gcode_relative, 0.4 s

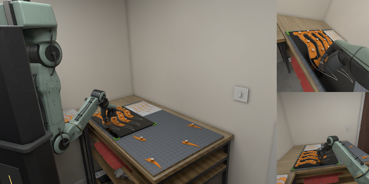R 501 10 68, 3 17 -99, 100 -8 2, 1, tips 19 41 148, 22 70 150, 8 52 82, -13 49 72. Base. Camera -531 -688 628, 88 38 -29, 38 -92 -7

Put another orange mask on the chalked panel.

G91 G1 X7.8 Y10.9 Z-17.4 A-0.1 B0.0 C0.3 S0.0
